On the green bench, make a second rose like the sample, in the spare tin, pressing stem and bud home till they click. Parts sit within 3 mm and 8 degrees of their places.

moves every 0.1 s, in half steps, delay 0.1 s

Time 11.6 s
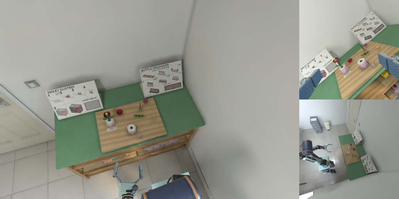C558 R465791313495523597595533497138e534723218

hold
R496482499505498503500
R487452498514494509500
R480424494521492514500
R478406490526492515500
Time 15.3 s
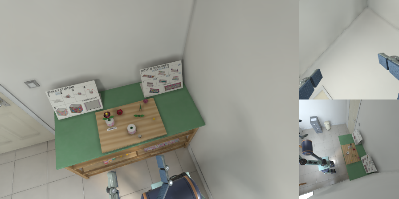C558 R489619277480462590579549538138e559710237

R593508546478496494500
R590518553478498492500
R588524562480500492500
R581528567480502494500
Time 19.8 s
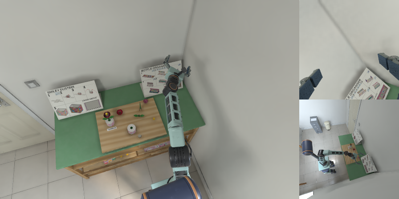C558 R546712454528521594588532466138e530699301

R484532511495496495500
R469562519492492489500e469510519
R454590526487490486500e454516526
R435616530484484483500
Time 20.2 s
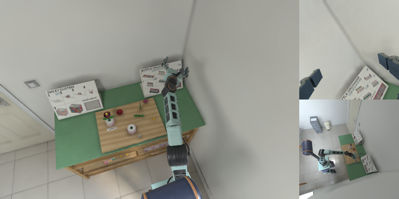C558 R542719456526523594590528468138e527700303

R420638530483478479500
R403662526480472480500
R391676514478468480500
R390688500476464482500
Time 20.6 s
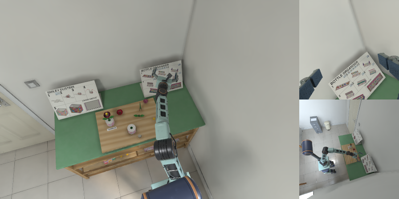C558 R525749463515533593598510480138e513706312

R391702484472462483500
R408704468469464486500
R419700451467466490500e445560532
R430684439468468492500e442564524
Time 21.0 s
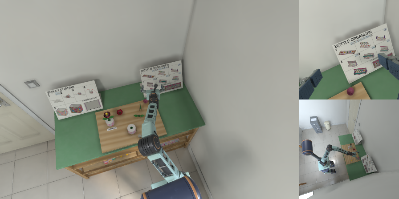C558 R502792460496551586600496507138e496720320

R435664434470470494500e451558520
R448640433473476497500e462550516
R459610441475480499500e471542510
R472576453482484500500e481530508
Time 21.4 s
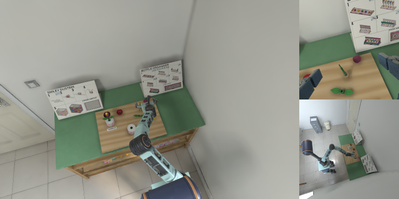C558 R488828447481568571596496529138e484733325

R487538474490492500500e491514504
R496514489
R500502498
R500500500498500500500
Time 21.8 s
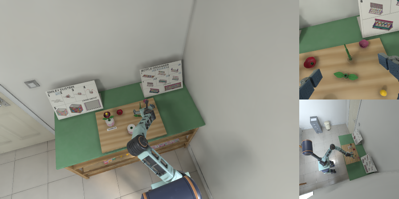C558 R484839440477574563593499536138e481738325

hold
R500500502500500500460
R497506507500500500460
R495514513500500500460
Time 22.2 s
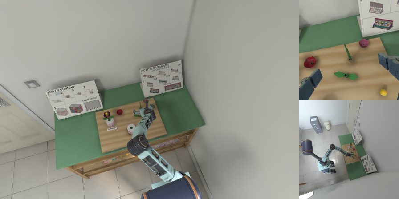C558 R484839440476575562593500536138e482737326

R493518518500500500460
R491520518500500500460
R489526525500500500460
R486534533500500500460
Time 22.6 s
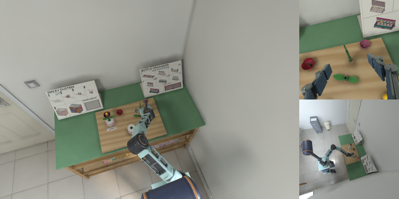C558 R483843443476575562593500536089e481741329

R485538538500500500460e496544531
R485536536500500500472e498544529
R486528531e501536526
R489518525e502524518
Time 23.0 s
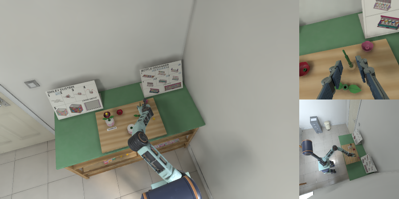C558 R480850450477575562593499536038e481750336

R495508515e500514510
hold
hold
R500498498500500500468
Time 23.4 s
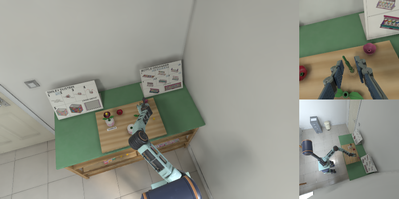C558 R478853455477575562593499536032e481753338

R500500500
hold
hold
hold
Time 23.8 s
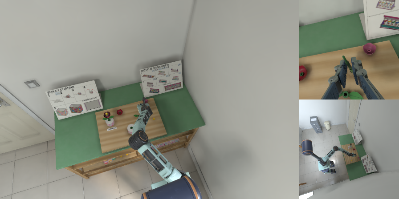C558 R478853455477575562593499536008e481753338

hold
R500494500
R500474500
R500450500
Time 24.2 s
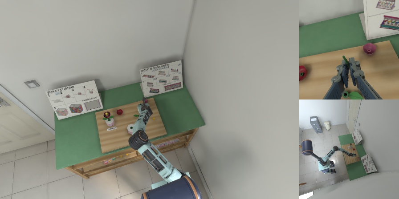C558 R478853455477575562593499536005e481753338

R500438498e507464484
R499440494e504466479
R491454475e500464469
R486466454e493460456
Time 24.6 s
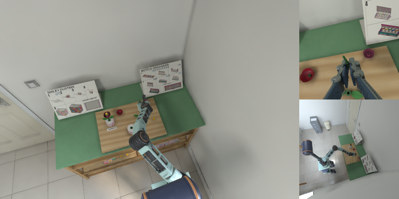C558 R478841454477575562593499536005e483745335

R477476427500498500500e488456441
R472484412500494500500e490454433
R470490404500488500500e495456434
R467492400498482500500e499458435
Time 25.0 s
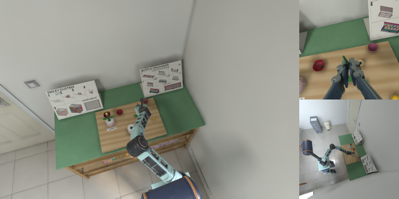C558 R473835439475574562593500538005e481736322

R467494399498480500500e501462436
R467496400498478498500e502466440
R466500405500480498500
R468506413500484500500
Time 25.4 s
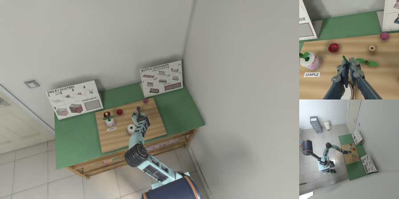C558 R466833418466575557586500551005e480727308

R477510435498490500500
R486512460
R492510481
hold
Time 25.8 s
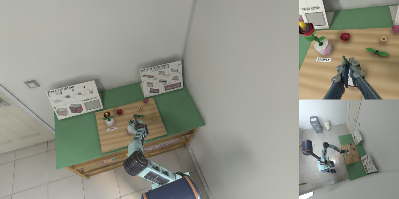C558 R461835403462575555582500557005e480724299

hold
hold
R500510500
R498520500
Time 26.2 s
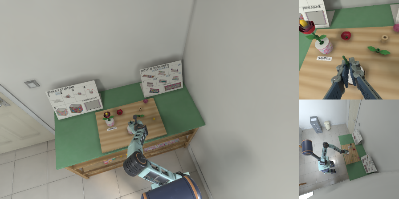C558 R460835402462575554582500557005e480725299

R498534500
R500542500
R500538500
R500532500
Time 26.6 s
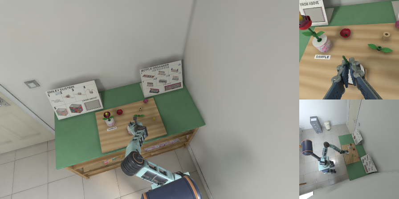C558 R460842402462575554582500557005e475730300

R502526500e480530502
R502522500
R500524500
R500522500
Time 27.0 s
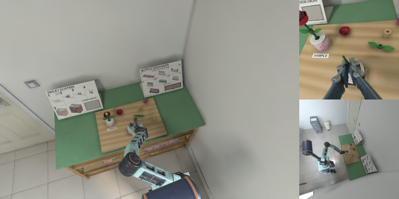C558 R460846402461574555582500557005e472735301

R500516500
R500506500
R500498500
R500492500
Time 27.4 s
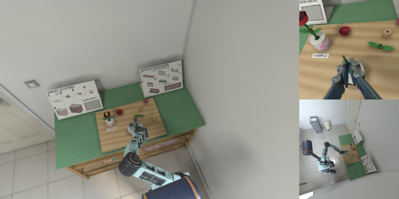C558 R460846402462574555582500557005e472734301

R502490500
hold
hold
hold
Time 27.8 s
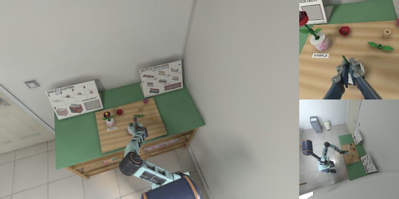C558 R460845402462575554582500557005e473733301

R500500500
R500504500
R500504500
R500502498500500500524
hold
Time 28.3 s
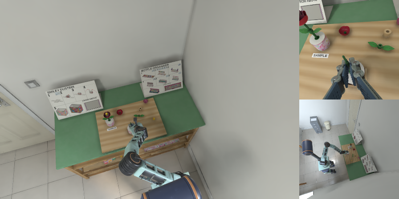C558 R460845402462575554582500557005e473734301

hold
R500500500
hold
hold
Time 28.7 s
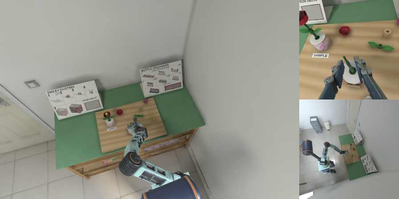C558 R460845402462575554582500557030e473734301

R502498498
R511482485
R521462471
R527450464
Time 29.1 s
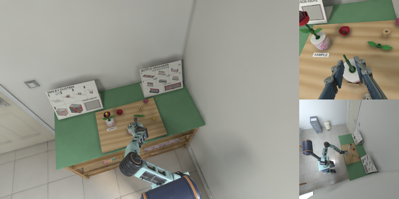C558 R462843400462575554582500557030e474732300

R532452465e538450466
R539474480e523472483
R545502499e504498511
R547530531
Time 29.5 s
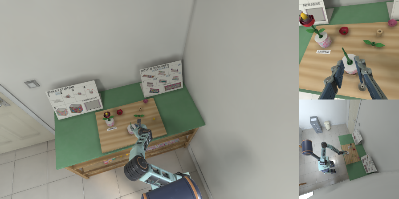C558 R469835394462575554582500557030e481722293

R542550557
R531558573500498500500
R521556582500496500500
R512552589500488498500e491572596
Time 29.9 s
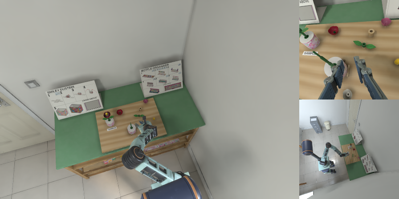C558 R478845407461575554581500558030e477732308

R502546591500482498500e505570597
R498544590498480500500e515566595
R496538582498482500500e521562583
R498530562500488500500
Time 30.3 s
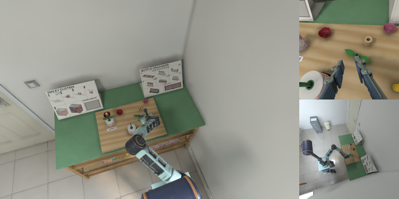C558 R479856427455576547573501568030e478747329

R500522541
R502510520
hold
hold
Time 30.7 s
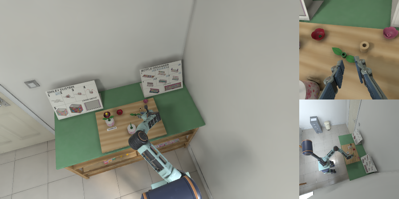C558 R479860434453576545571501571030e481754339

hold
hold
R476496511
R449496523
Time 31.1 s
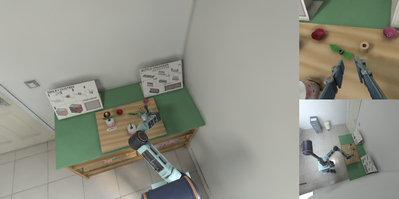C558 R479860434454576546571501571030e481754338

R434504528502500500500e487520495
R434512528502502502500e485528497
R451524520e488532502
R472534512
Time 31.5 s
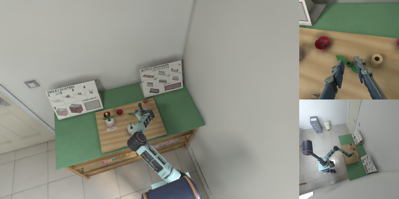C558 R465861441453575546571501570030e479758338

R489534506
R498526502
R502514500
hold
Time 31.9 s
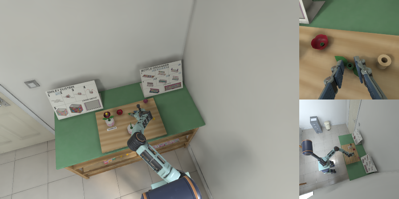C558 R463868442454575547571500570030e478764340

hold
R500500500500500500485
hold
hold
hold
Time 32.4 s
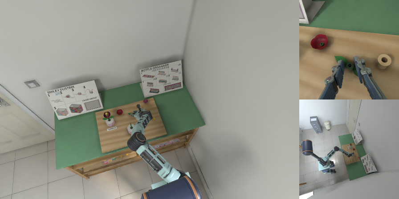C558 R463868442453575547571500570024e478764340

R500496498
R499474496
R500446490500500500497e498462480
R499424476e495444464
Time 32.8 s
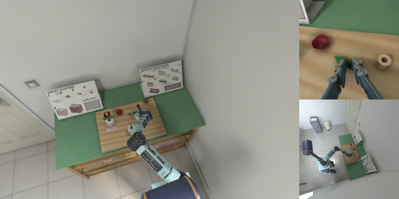C558 R462866441453575547571500570017e478762339

R496412460500498500500e496428452
R496408452500496500500e502422449
R497410445500492500500e510422447
R496412440500484498500e516426450
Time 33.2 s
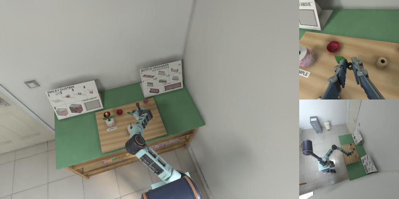C558 R462847434453575547570500571017e477747329

R499416435500476498500e524430456
R500420431498472500500e530432459
R501430426498474500500e532438457
R500444420500476500500e529444453
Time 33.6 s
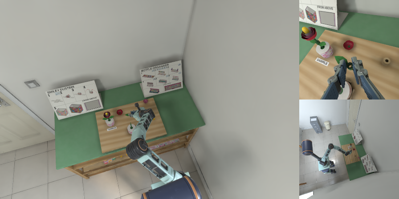C558 R462829420446575539559500581017e482731319

R500462420500480500500e526452456
R500490441498488498500
R497512466
R497514486
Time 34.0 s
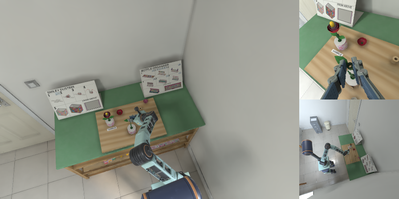C558 R462820404442575531547500588017e487721309

hold
hold
R500500500
R500502500
R500510500
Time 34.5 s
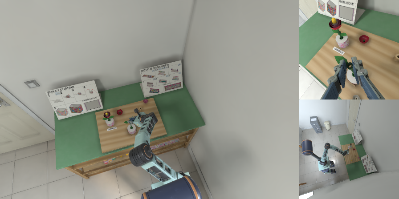C558 R461822402442575531547500588017e487721308

R500518498
R500530500
R500540500
R500550500e479530519
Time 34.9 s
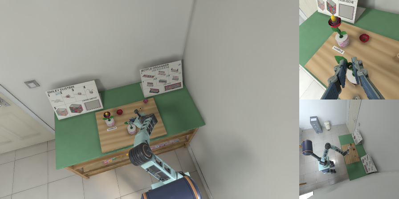C558 R461826402442575530547501588017e486723310

R500556500e476536521
R500558500e478536523
R500554500e482534522
R500540498e487526517
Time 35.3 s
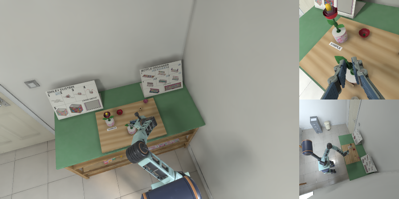C558 R461838402442575530547500588017e481730315

R502526500e490518510
R500512500
hold
hold
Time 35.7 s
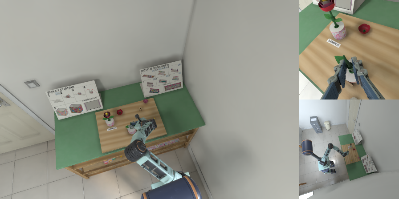C558 R461844402442575531547500588017e479734317

hold
R500500500500500500511
hold
hold
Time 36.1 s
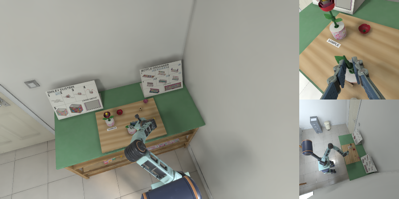C558 R461844402442575531547500588024e479734317

hold
R496486501
R489464504
R484440509
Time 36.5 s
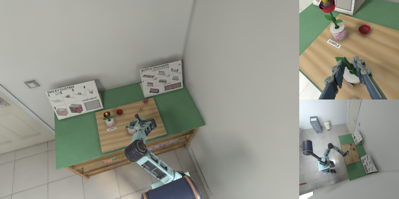C558 R461842402442575531547500588028e479733317

R478420513e521462471
R477424515e515470474
R473444518e510484488
R473478528500498502500e500506508
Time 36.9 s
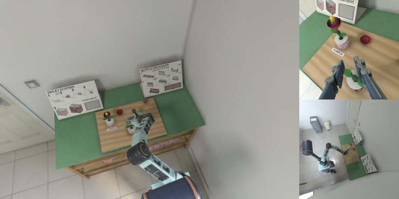C558 R456826405442575530547500588028e483726311

R473512538500496502500e488530529
R469540549500494502500e479550549
R467560558500494502500e478564564
R466570562502492502500e483574569
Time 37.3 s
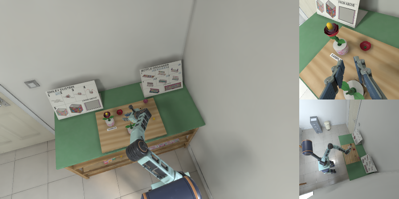C558 R450829413441575529544501590028e481732317

R464572564503492504500e490580569
R465570568503492504540e498584570
R463566571502492502540e504586569
R461560571500494502540e511586565
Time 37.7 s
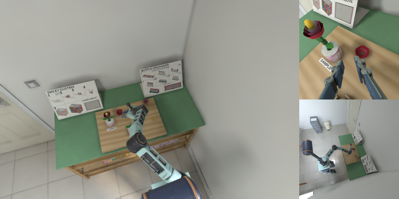C558 R442846429438574525538501593034e479749333

R459552572e516586558
R466542562503498504500
R476530544
R489518527
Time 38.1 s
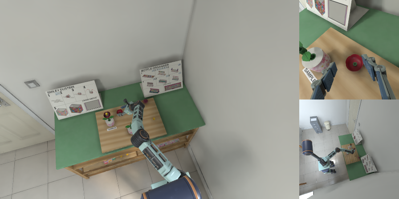C558 R434857443436574522534501594070e483768346

hold
hold
R498498500
hold
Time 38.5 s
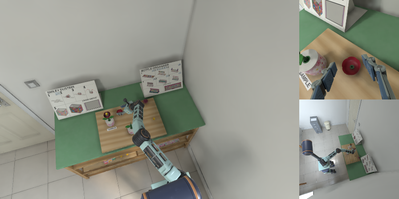C558 R433858445436573523535501594070e485772349

hold
R493514504500498500500
R487526505500496500500
R489532504
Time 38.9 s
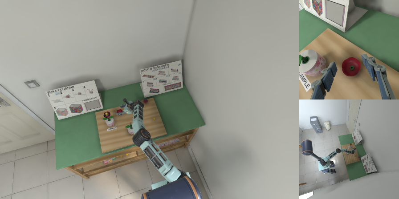C558 R432860446436573523534501594070e485773349

R496528503500498500500
R500522500
R500518500
R498508500
